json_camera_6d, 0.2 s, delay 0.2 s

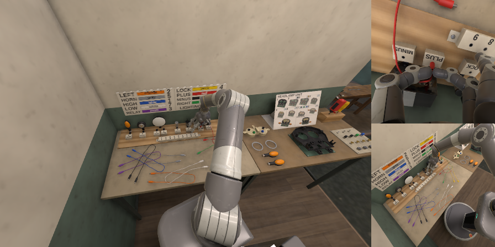R 129 14 1154, -5 59 80, -93 26 -25, 0, tips 0 -14 158, 30 95 176, 0 9 160, -30 94 176. Base. Camera 891, 0 -71 -71
{"arm": {"position": [0.129, 0.014, 1.154], "rotation": [0.360, 0.760, -0.540, -0.931, 0.262, -0.253], "gripper": 0.000, "thumb": [0.000, -0.014, 0.158], "index": [0.030, 0.095, 0.176], "middle": [0.000, 0.009, 0.160], "ring": [-0.030, 0.094, 0.176]}, "base": [0.000, 0.000, 0.000]}

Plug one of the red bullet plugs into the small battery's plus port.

{"arm": {"position": [0.129, 0.021, 1.157], "rotation": [0.361, 0.752, -0.551, -0.931, 0.258, -0.258], "gripper": 0.000, "thumb": [0.000, 0.003, 0.148], "index": [0.030, 0.095, 0.177], "middle": [0.000, -0.017, 0.143], "ring": [-0.030, 0.094, 0.176]}, "base": [0.000, 0.000, 0.000]}
